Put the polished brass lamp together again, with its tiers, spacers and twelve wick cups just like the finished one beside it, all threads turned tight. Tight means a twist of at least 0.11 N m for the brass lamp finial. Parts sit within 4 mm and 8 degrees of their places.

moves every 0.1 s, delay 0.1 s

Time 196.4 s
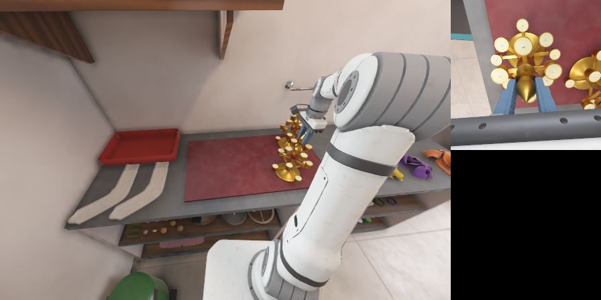C544 R587610378500600500510500600027e552521297

R501500499500560500500
R500500499500561500500
R500500499500561500500
R500500499500561500500
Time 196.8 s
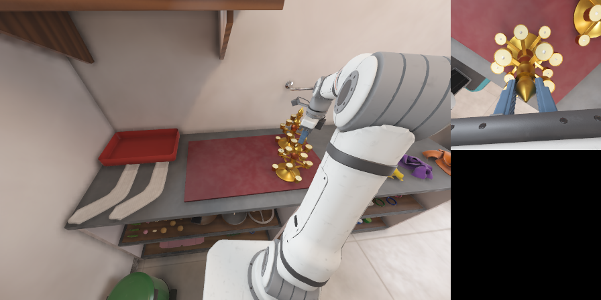C544 R587610379500600500574500568027e552521297

R500500499500561500500
R500500498500561500500
R500500498500560500500
R500500498500560500500
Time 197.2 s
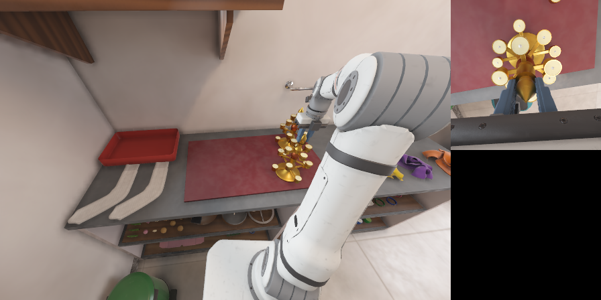C544 R587610379500600500600500491027e552521297

R499500498500561500500
R499500498500561500500
R499500499500561500500
R499500499500561500500
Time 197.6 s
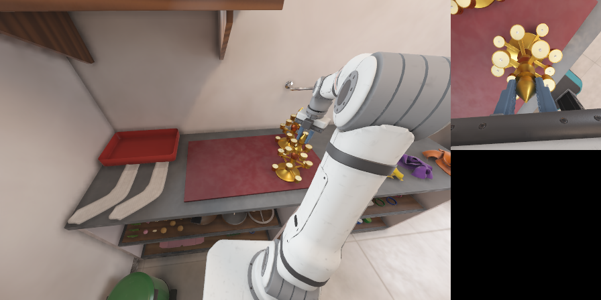C544 R587610378500600500560500420027e552521297

R499500499500561500500
R499500499500560500500
R499500499500560500500
R499500499500561500500
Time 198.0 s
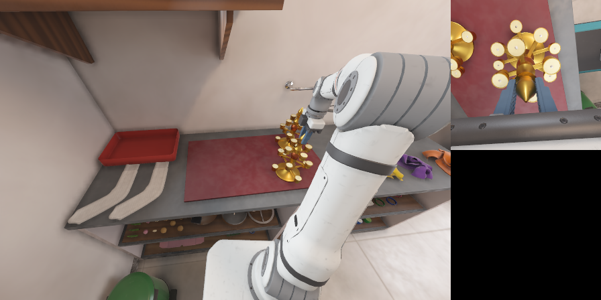C544 R587610378500600500471500404027e552521298

R499500500500561500500
R499500500500561500500
R499500500500561500500
R499500500500561500500
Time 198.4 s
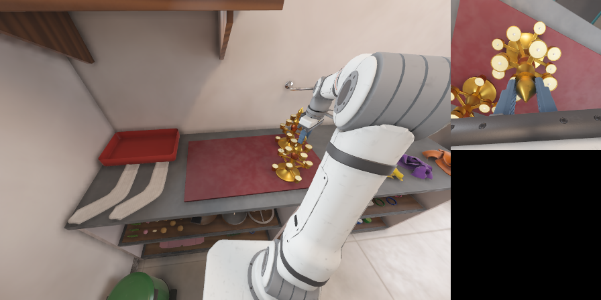C544 R587610378500600500414500448027e552521298

R499500500500560500500
R499500500500548500500
R500500500500526500500
hold
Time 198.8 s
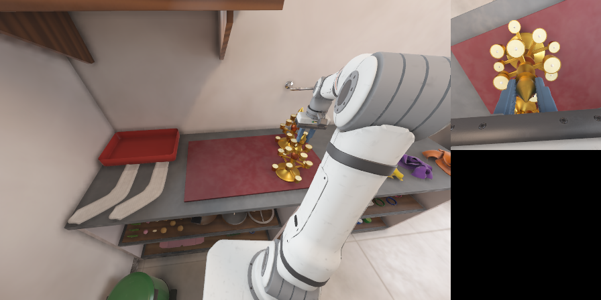C544 R587610378500600500402500520027e552521298

hold
hold
R500500500500500500510
R500500500500500500509
hold
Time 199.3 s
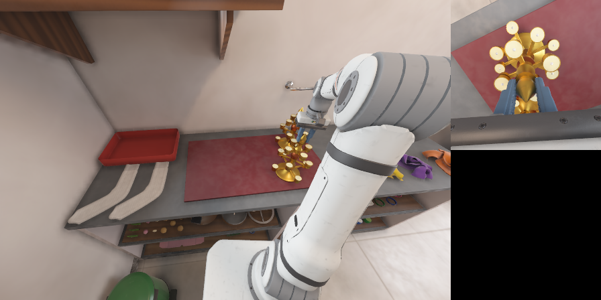C544 R587610378500600500402500521027e552521298

hold
R500500500500488500500
R500500500500467500500
R500499500500450500500
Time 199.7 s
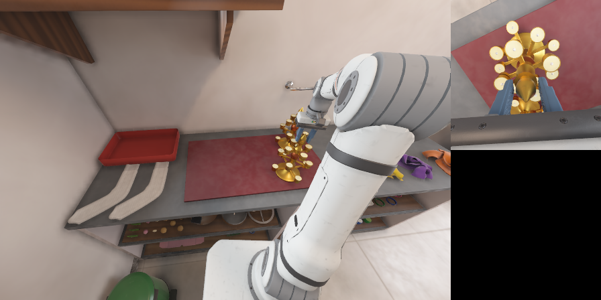C544 R587610378500600500401500516036e552521298

R500499500500443500500
R500500500500442500500
R500500500500442500500
R500500500500442500500
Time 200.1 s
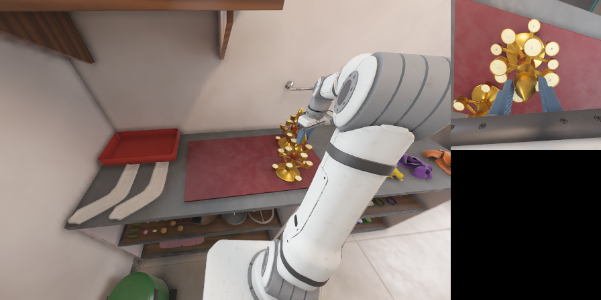C544 R587610378500600500422500438036e552521298

R500499500500442500500
R500500500500442500500
R500500500500442500500
R500500500500442500500
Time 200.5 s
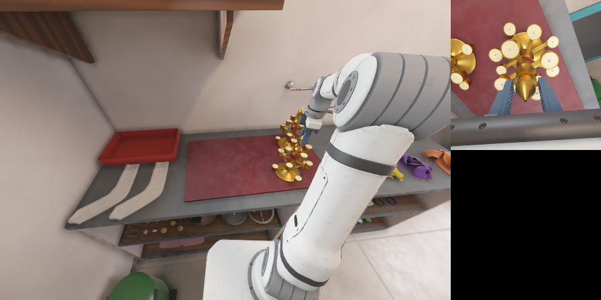C544 R587610378500600500490500401036e552521298

R500500499500442500500
R500500499500442500500
R500500500500442500500
R500500500500442500500
